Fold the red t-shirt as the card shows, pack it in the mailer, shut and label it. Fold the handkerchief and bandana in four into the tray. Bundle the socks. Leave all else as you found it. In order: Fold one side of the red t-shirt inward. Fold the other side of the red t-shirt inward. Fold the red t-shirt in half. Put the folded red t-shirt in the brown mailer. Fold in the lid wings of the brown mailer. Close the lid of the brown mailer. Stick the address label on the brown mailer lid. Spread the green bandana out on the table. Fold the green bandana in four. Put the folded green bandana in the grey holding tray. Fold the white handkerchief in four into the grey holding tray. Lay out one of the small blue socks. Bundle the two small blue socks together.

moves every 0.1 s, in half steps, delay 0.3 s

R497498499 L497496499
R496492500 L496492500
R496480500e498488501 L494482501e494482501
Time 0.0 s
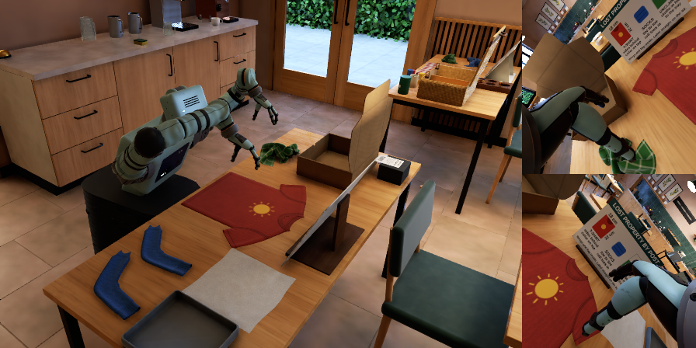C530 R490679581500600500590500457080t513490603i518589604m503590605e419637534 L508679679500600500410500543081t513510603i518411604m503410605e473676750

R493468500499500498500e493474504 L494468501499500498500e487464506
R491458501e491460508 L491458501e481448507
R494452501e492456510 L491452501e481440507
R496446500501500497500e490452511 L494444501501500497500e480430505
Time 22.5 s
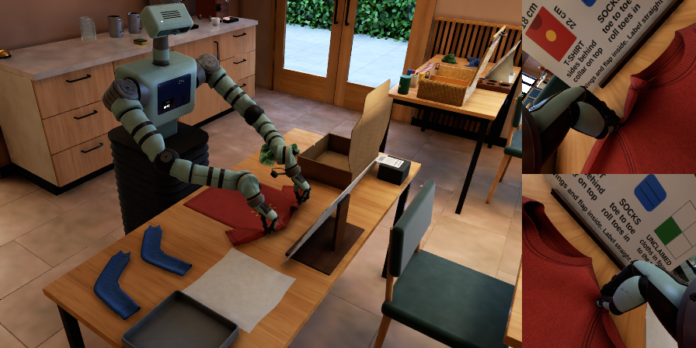C530 R513734557500600500582500443000t513526604i517537604m504537604e420674575 L547734606500600500417500556000t511469604i518462604m503462605e497675686

R500458497 L501458501
R501460499 L503462500
R500464500 L500466500500502503500
R499472501 L499472501
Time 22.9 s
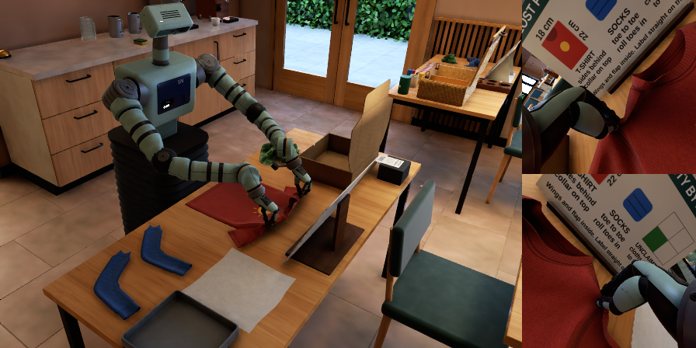C530 R513725556500600500582500443000t513526604i517537604m504537604e420672572 L548725606501600500417500556000t511469604i518462604m503462605e500673688

R499478501501500501500 L499478501500500500500
L499486501
hold
hold
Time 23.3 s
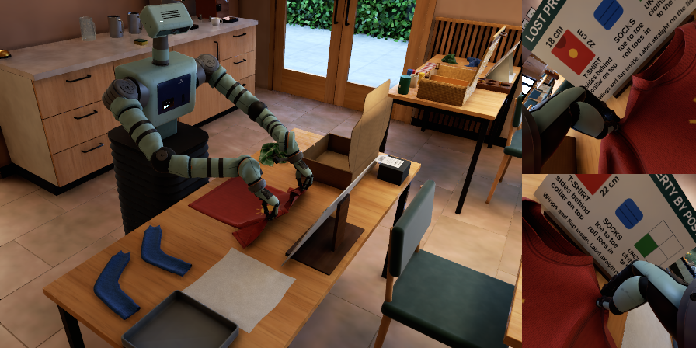C530 R514719556500600500582500443000t513526604i517537604m504537604e420671571 L548719606499600500418499557000t511469604i518462604m503462605e501671689

L499498501
hold
hold
hold
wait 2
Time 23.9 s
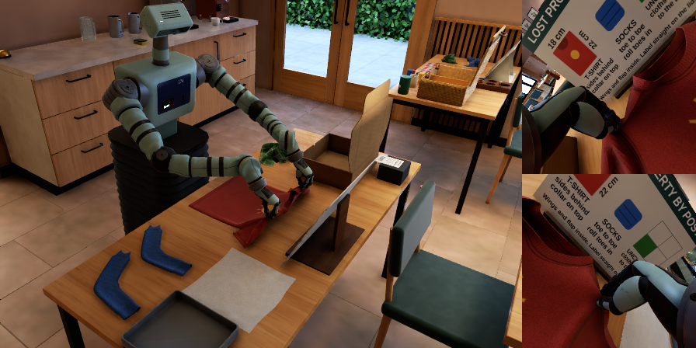C530 R514719556500600500582501443000t513526604i517537604m504537604e420671571 L548719606499600500418499557000t511469603i518462604m503462605e501671688

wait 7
R499484501499500499500 L499484501499500499500
R500470500496500496500 L500470500497500497500
R501456499495500494500 L501456499496500493500
R501444499496500493500 L501444499495500491500
R503436497495500491500e498480483 L503436497495500491500e514480507
R504430496492500491500 L504430496494500490500
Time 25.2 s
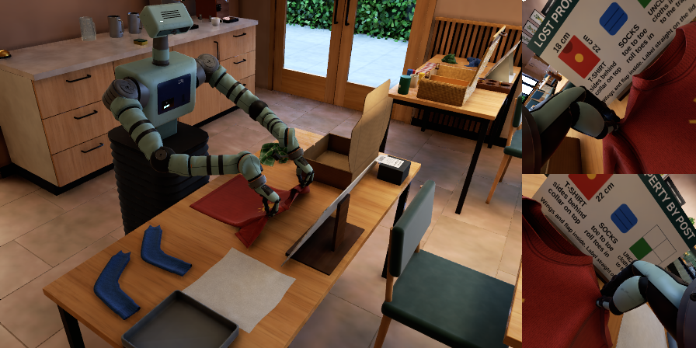C530 R514713556502600498582497443000t513526604i517537604m504537604e419670569 L549713605502600498418503557000t511469603i518463604m503462605e502670690

R504428496494500490500 L504428496494500490500
R503428497492500488500 L506428498494500490500
R503428497492500488500 L503430497492500488500
R504428496492500488500 L503428497492500488500
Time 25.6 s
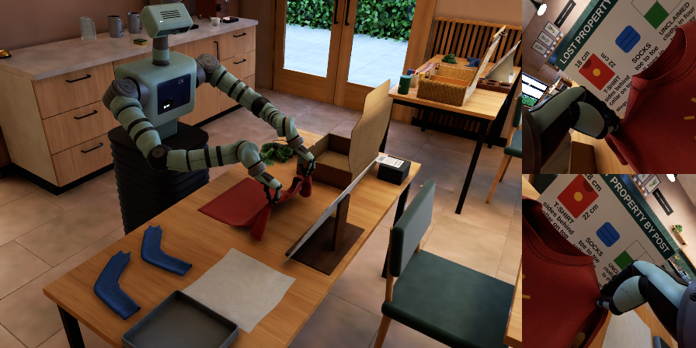C530 R516699554510599493582488444000t513526604i517537604m504537604e418666566 L550699604510599494418512556000t511469603i518463604m503462605e505667691

R506428498492500488500 L506428498492500488500
R504428499492500488500 L506428498492500488500
R504428496491500490500 L504428496492500488500
R504428496489500488500 L504430496491500487500e511474498
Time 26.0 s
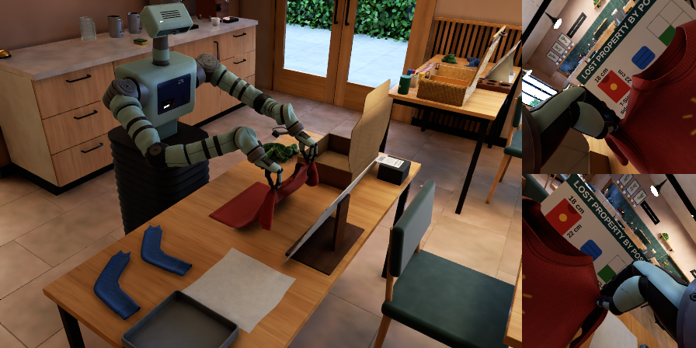C530 R518683553519597487580477445000t513526604i517537604m504537604e418662563 L552683603519597488420522555000t511469604i518463604m503462605e507663692

R504430496491500487500 L504430496491500487500
R504428499491500487500e505472490 L506428498491500487500t507467482
R503428497491500487500 L504428499491500487500
R504428496491500487500 L506428498491500487500
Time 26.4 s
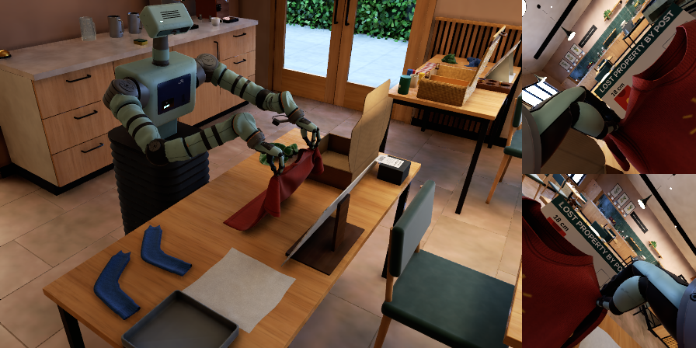C530 R520668552528594481578466447000t513526604i517537604m504537604e419658562 L554668601528594482422533553000t511469604i518463604m503462605e509658692

R506430498491500487500 L504430496491500487500
R504430496490500485500 L504430496490500485500
R504430496490500485500 L506430498490500485500
R506430498490500485500 L506430498490500485500
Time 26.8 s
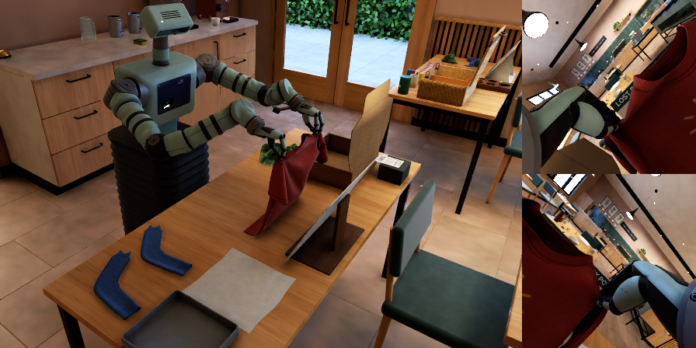C530 R521652551537589474574455449000t513526604i518537604m504537604e420652560 L556652600537590475426545551000t510469604i518463604m503462605e511653691

R504434496491500487500 L504434499490500485500e506472498
R503442497491500487500 L503442497491500487500
R501456499494500490500 L501456499494500490500
R501468499496500493500 L501468499496500493500
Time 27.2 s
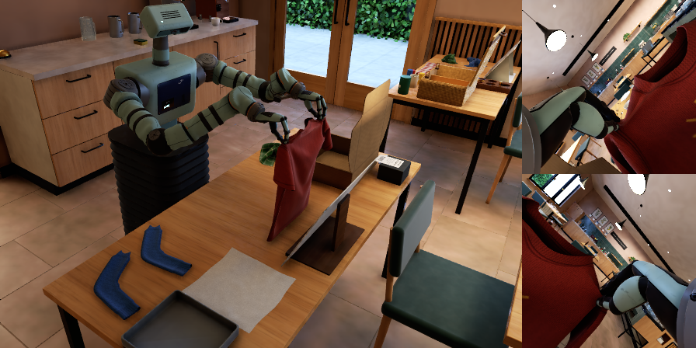C530 R523637549546583468568444453000t513526604i518537604m504537604e422647560 L558637599547583468432556547000t510469604i518463604m503462605e512647690

R500482500 L500480500
R499492501499500499500 L499492501499500499500
R499496501499500499500
hold
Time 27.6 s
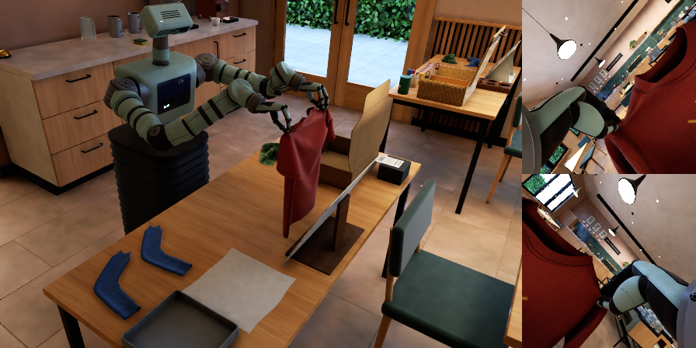C530 R524630549550579465565439455000t513526604i518537604m504537604e422645560 L558630598551579466435561545000t510469604i518463604m503462605e512645690

hold
hold
hold
hold
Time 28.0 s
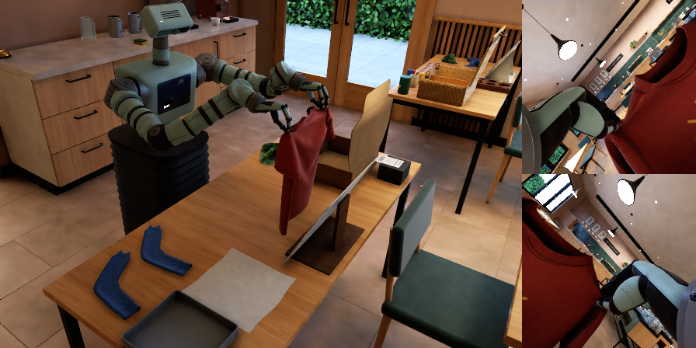C530 R524630549551579465565438456000t513526604i518537604m504537604e422645560 L558630598551579465435562544000t510469604i518463604m503462605e512645690

hold
hold
hold
hold
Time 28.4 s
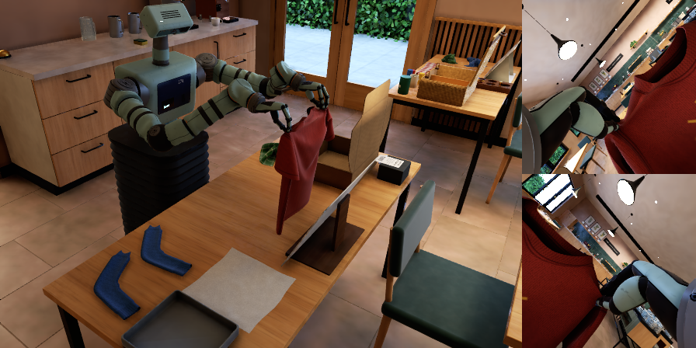C530 R524630549551579465565438455000t513526604i518538604m504537604e422645560 L558630598551579465435562544000t510469604i518463604m503462605e512645690

hold
hold
hold
hold
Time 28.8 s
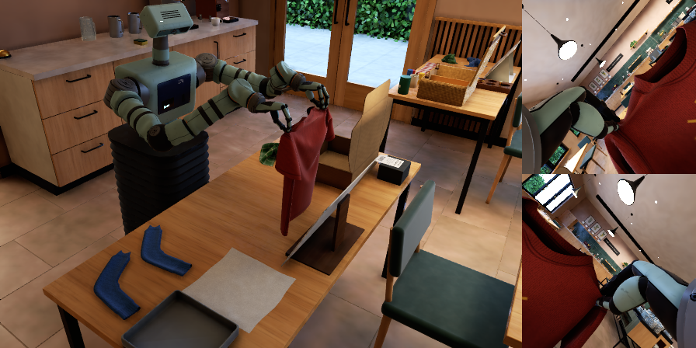C530 R524630549551579465565438455000t513526604i518538604m504537604e422645560 L558630598551579465435562545000t510469604i518463604m503462605e512645690

hold
hold
hold
hold
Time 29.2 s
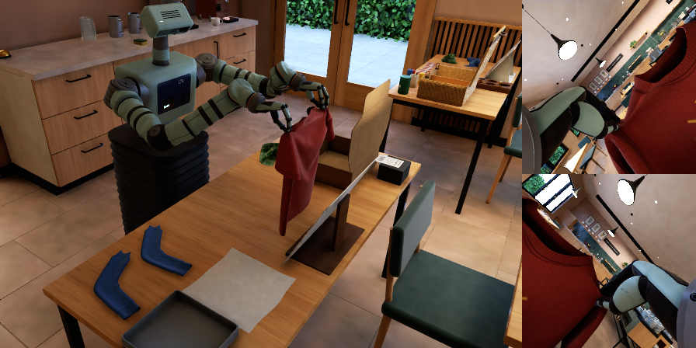C530 R524630549551579465565438455000t513526604i518538604m504537604e422645560 L558630598551579465435562545000t510469604i518463604m503462605e512645690

hold
hold
hold
hold
hold
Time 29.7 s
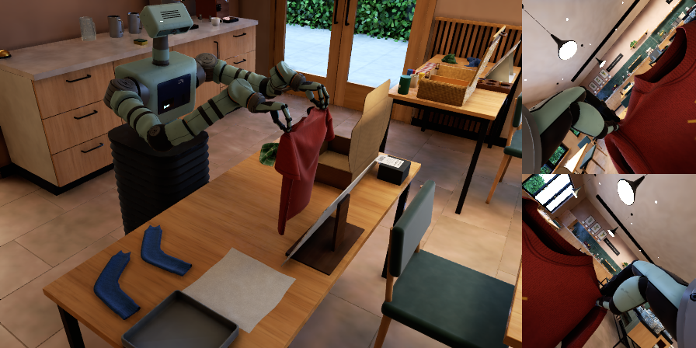C530 R524630549551579465565438455000t513526604i518538604m504537604e422645560 L558630598551579465435562544000t510469604i518463604m503462605e512645690

hold
R497496503 L498496504
R501498510 L504498510
R507500517 L507502517
R514502525 L514504525
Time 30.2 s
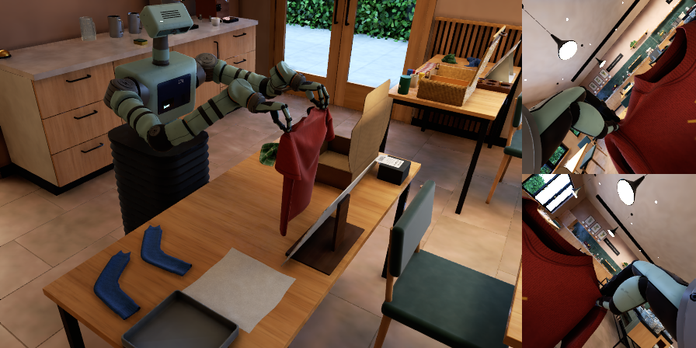C530 R524630549551579465565438455000t513526604i518538604m504537604e422645560 L558630598551579465435562545000t510469604i518463604m503462605e512645690

R519506531e519496515 L518506529
R518508529 L518508529
R515510526 L515512526
R510514520 L510512520500502500500
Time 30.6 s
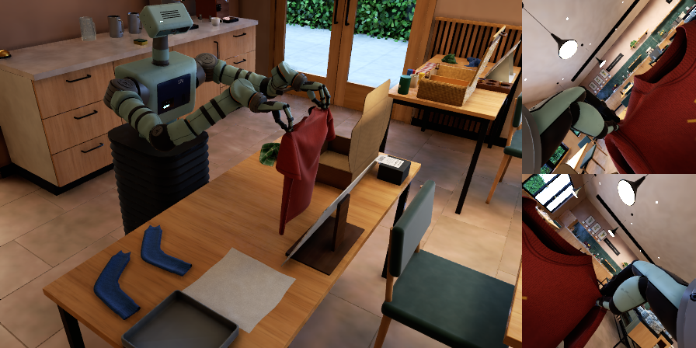C530 R528632553551579465565438455000t513526604i518538604m504537604e425645562 L562632603551579465435562545000t510469604i518463604m503462605e514646694

R503514513 L505514512
R496516504501498501500 L497514503
R488518495 L487518498501500501500
R479520492501500501500 L479520492
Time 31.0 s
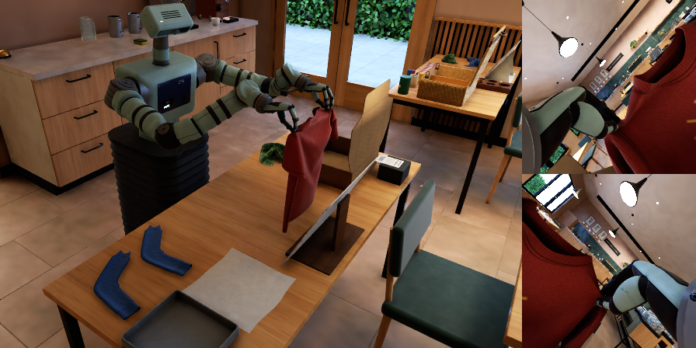C530 R531635558551579465565438455000t513526604i518538604m504537604e428646565 L565635607551579465435562545000t510469604i518463604m503462605e514648699

R475522490 L475522490501500501500
R472522490503500503500 L472524490503500503500
R471524491 L472524493e495510494
R472524495503500503500 L473522497503500503500
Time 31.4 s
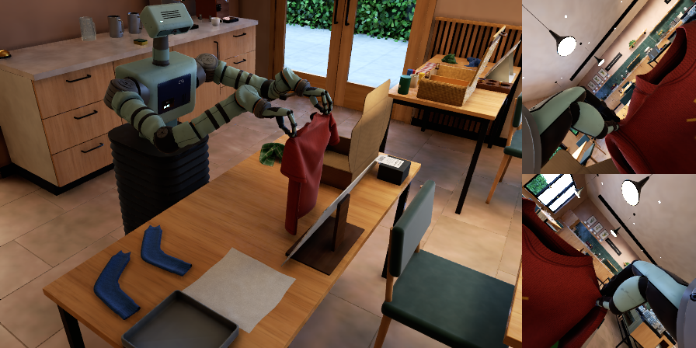C530 R528640557550580466566439455000t513526604i518538604m504537604e424650563 L562640606550579465435561545000t510469604i518463604m503462605e513652698

R476522500 L476520500501500504500
R477522501503500503500 L477522501501500504500
R477522501 L477524501
R477522504503500503500 L476522503503500503500
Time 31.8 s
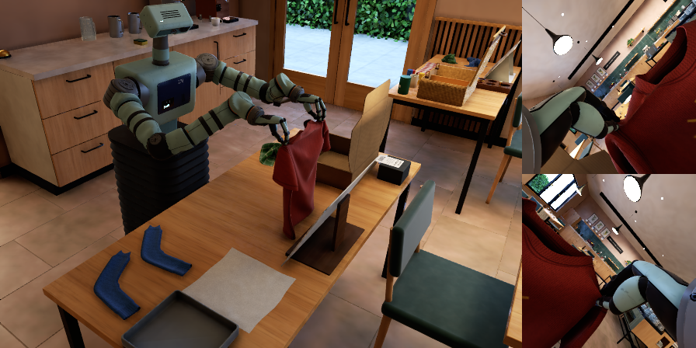C530 R522646555548581467567442454000t513526604i518538604m504537604e419655561 L557646604548581467433558546000t510469604i518463604m503462605e512655698

R476522506e485512492 L476522506
R476520506501500504500 L475520508503500503500
R475522508 L475520508503500503500
R477518510503500503500 L478520509503500503500
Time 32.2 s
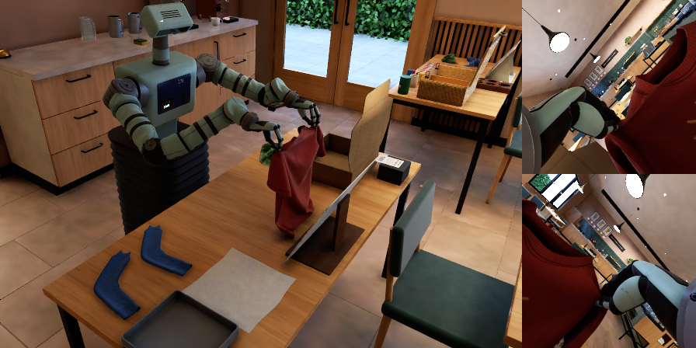C530 R517652556547583469568444453000t513526604i518538604m504537604e415659559 L551653605546583468432556547000t510469604i518463604m503462605e511659699

R478516509 L480518510
R484512506501500501500 L483512507501500501500
R490510506 L487506506501500501500
R494502505501500501500 L494504505
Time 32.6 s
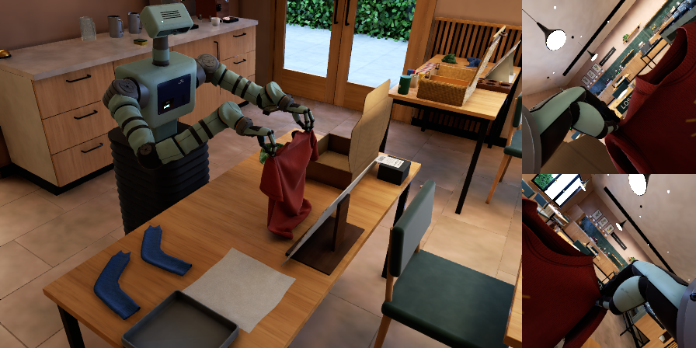C530 R512657557545584470570446453000t513526604i518538604m504537604e411662558 L547658607544584469431554548000t510469604i518463604m503462605e509663700

R497498503
hold
hold
hold
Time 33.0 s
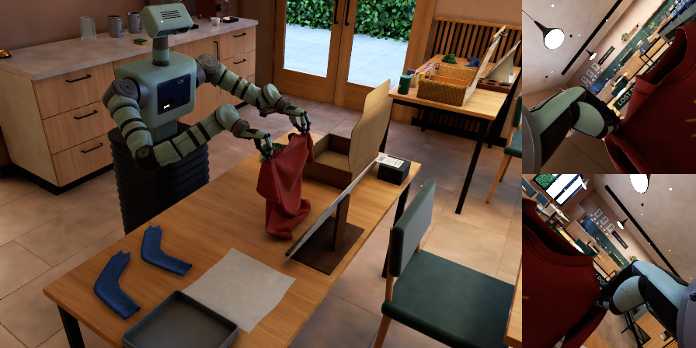C530 R511659558544585471570447452000t513526604i518538604m504537604e410663558 L545659607544585470430553548000t510469604i518463604m503462605e509665701

hold
hold
hold
hold
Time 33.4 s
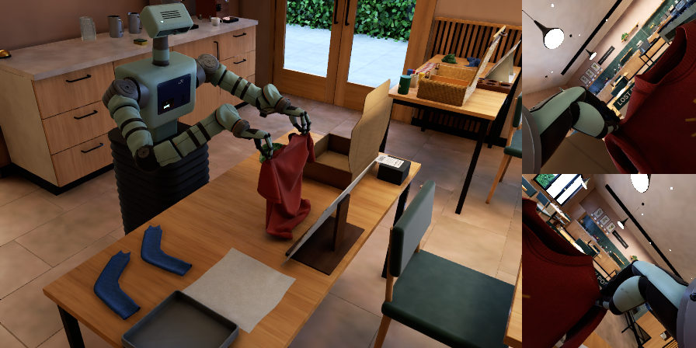C530 R511659558544585471570447452000t513526604i518538604m504537604e410663558 L545659607544585470430553548000t510469604i518463604m503462605e509665701

hold
hold
hold
hold
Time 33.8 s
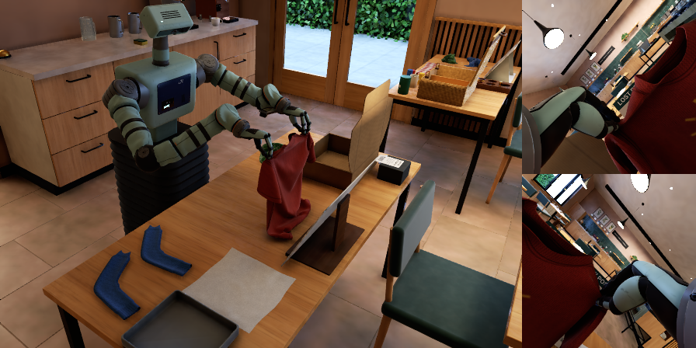C530 R511659558544585471570447452000t513526604i518538604m504537604e410663558 L545659607544585470430553548000t510469604i518463604m503462605e509665701

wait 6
R491502505 L491502505501500501500
R484510512500502503500 L482510510e499504508
R476518516501502504500 L476518516501500504500
R470524521504500504500 L472524520502500506500
R466530522504500504500 L467528523504500504500
R463532525502500506500 L463532525504500504500
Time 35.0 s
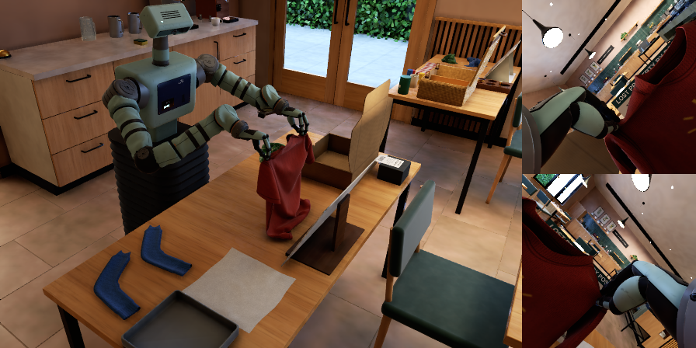C530 R508662560542586471571448451000t513526604i518538604m504537604e409666559 L542662609542586470429551549000t510469604i518463604m503462605e508666703

R463534527504500507500e479520503 L462534526504500504500
R464536526504500507500 L462534526505500506500
R463534525504500504500 L463534525504500507500
R463534525504500504500 L463534525502500506500
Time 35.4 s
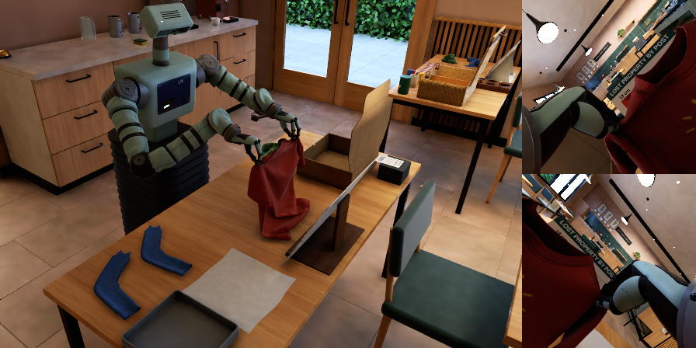C530 R500670565539588473573453450000t513526604i518538604m504537604e404671560 L534670615539588473428548550000t510469604i518463604m503462605e505672707

R463534525504502507500 L463534527504498504500
R463534525504502507500 L464536526505498506500e485522519
R463536525502500506500 L463536525505500506500e486518520
R463536527502500506500 L463534525504500504500
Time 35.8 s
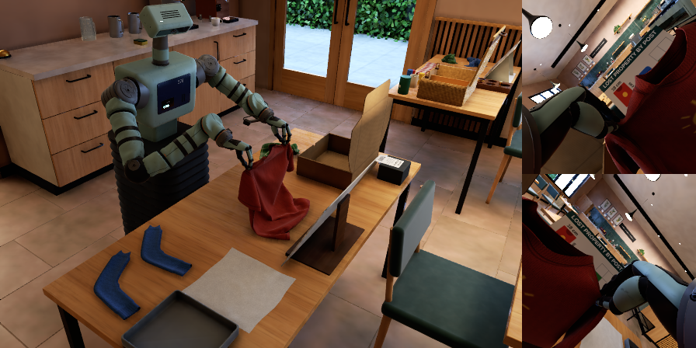C530 R492678571535590475574457449000t513526604i518538604m504537604e398678562 L526678620535590475425543551000t510469604i518463604m503462605e501679711

R463534525504500504500 L463534525504500504500
R463536525504500504500e473518505 L463536525504500504500
R463536525502500506500 L463536525504500504500
R465536523502500506500 L464536526504500504500
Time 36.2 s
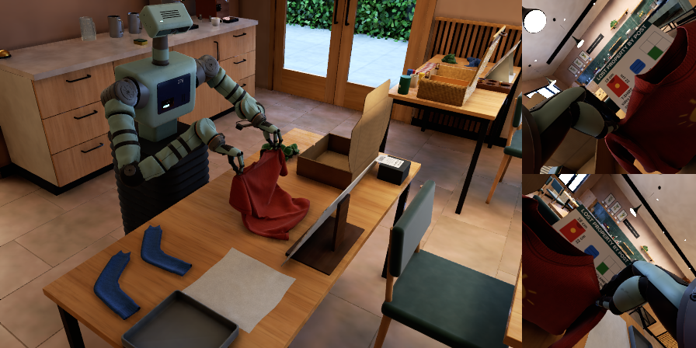C530 R483688577531592478576462447000t513526604i518538604m504537604e392683564 L517688626531592478424538552000t510469604i518463604m503462605e497684716

R464536526504500504500 L464536526502500506500
R464536526504500504500 L463536525502500506500e481512524
R466536525502500506500 L466536525504500504500
R465538523502500506500 L466536525504500504500
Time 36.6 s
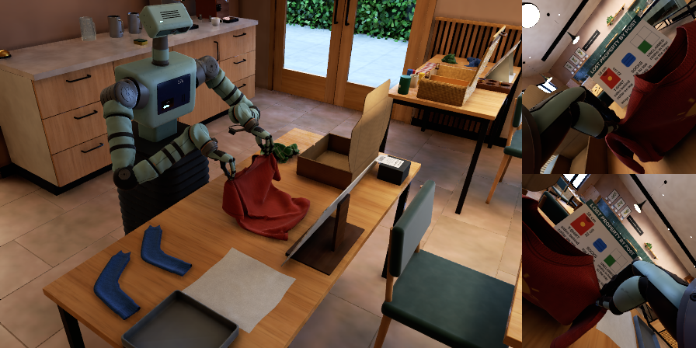C530 R476696582528594480577465447000t513526604i518538604m504537604e385688567 L510696631528594480423535553000t510469604i518463604m503462605e491689722

R463538525504500504500 L465538523504500504500
R465536523504500504500e470510508 L465538523504500504500
R465536523e471508507 L463536525504500504500
R464536526503500503500e471510510 L463536525504500504500
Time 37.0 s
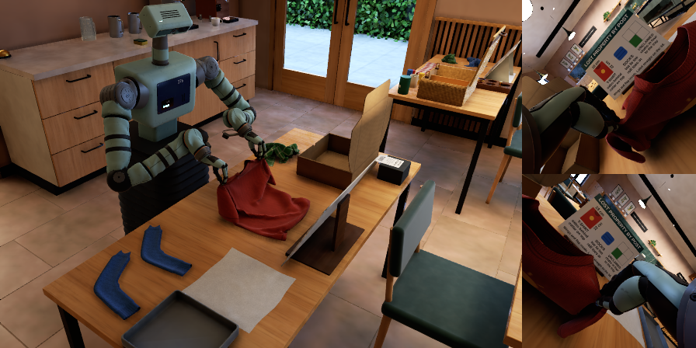C530 R467706588525595482578470446000t513526604i518538604m504537604e378692570 L501706637525595483421530554000t510469604i518463604m503462605e486692727

R464536526504500504500e471510512 L463536525502500506500
R463536525502500506500e469508514 L464534526
R463534525502500506500e468506512 L464534526503500503500
R462534526e470506511 L462534526504500504500
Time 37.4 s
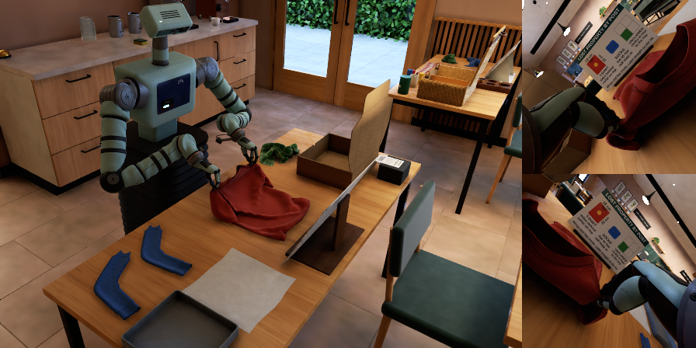C530 R460713593522596484579473445000t513526604i518538604m504537604e371694572 L494713642522596484420527554000t510469604i518463604m503462605e481695733

R462534526503500503500e470506511 L462534526504500504500
R462532526504500504500e471506512 L462532526503500503500
R465528523e474504513 L466530525503500503500
R469524522501500504500e477504510 L469526522503500503500
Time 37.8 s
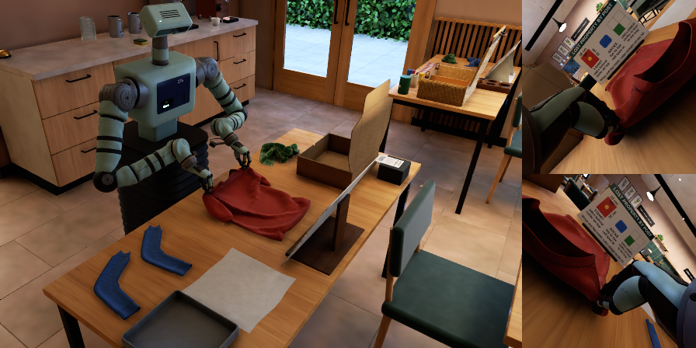C530 R452722598520597486580476445000t513526604i518538604m504537604e364695575 L486722648519597486420524555000t510469604i518463604m503462605e476696739

R473520518 L475518517
R482512513501500501500 L482512513501500501500
R490506506 L490506506
L497500503
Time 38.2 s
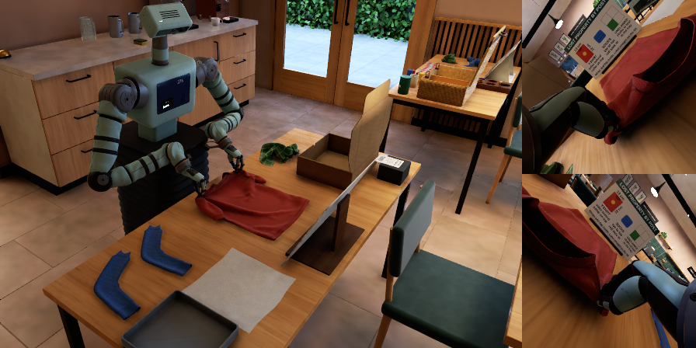C530 R445728603517598487580479445000t513526604i518538604m504537604e358696578 L479728652518598488419522555000t510469604i518463604m503462605e472697743

hold
hold
hold
hold
L499498501
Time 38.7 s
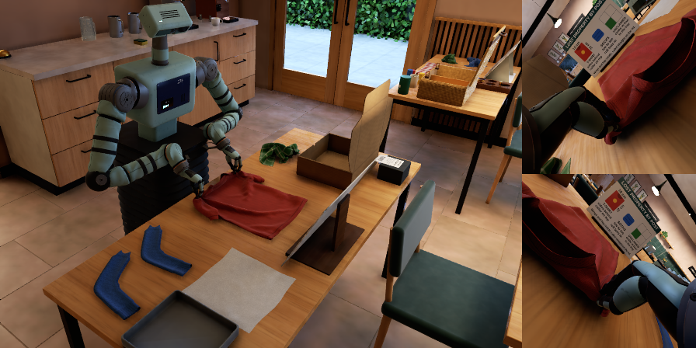C530 R444729604517598488581479444000t513526604i518538604m504537604e357696578 L478729653517598488419521555000t510469604i518463604m503462605e471697744

R499498501
R499500501499500499500 L497502503
R497504503497500497500 L496506504499500499500
R493510504499500496500 L494510505496500496500
R491514505498500494500 L491512505495502494500
R491514505496500493500 L491514505496502493500e504496507
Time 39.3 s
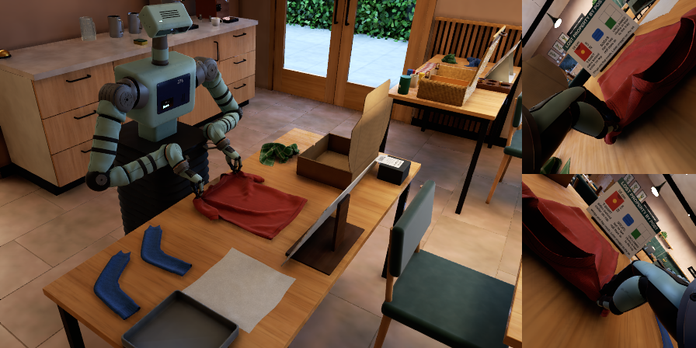C530 R444730604518597487580477445000t513526604i518538604m504537604e357696578 L478730654518598487419522555000t510469604i518463604m503462605e471697744

R491514505495498494500 L493514507498500494500e502496506
R493514507496500496500 L493514507496500496500e498498507
R493512507498500494500 L493514507496500496500e497500505
R494508502 L494510505496500496500
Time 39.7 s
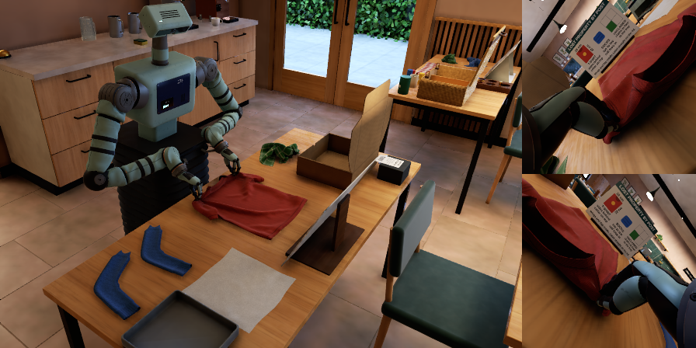C530 R443733605522596484579473446000t513526604i518538604m504537604e355696578 L477733655522596485421527555000t510469604i518463604m503462605e471696746

R496504501497500497500 L497504503
R497502503499500499500
hold
hold
